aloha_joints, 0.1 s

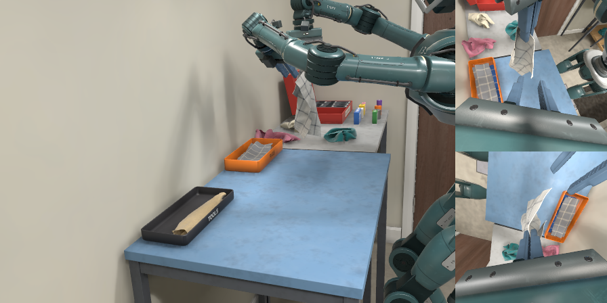R joints 117 19 -92 74 -67 104 -63, 487 -76 348, -2 -1 -100, 86 51 -2, 2. L joints 97 22 -74 61 129 -96 -68, 510 34 339, -30 -61 -73, -89 45 -1, 30. Torso joints 372. Base. Camera 124 1398 499, 40 -87 -28, -92 -40 -7
[1.701, 0.379, -1.291, 1.061, 2.249, -1.673, -1.181, 0.27, 2.036, 0.323, -1.605, 1.287, -1.166, 1.819, -1.098, 0.02, 0.372, 0.000, 0.000, 0.000]

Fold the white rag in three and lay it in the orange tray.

[1.706, 0.354, -1.298, 1.053, 2.232, -1.682, -1.194, 0.27, 2.035, 0.323, -1.605, 1.286, -1.166, 1.820, -1.100, 0.00, 0.372, 0.000, 0.000, 0.000]
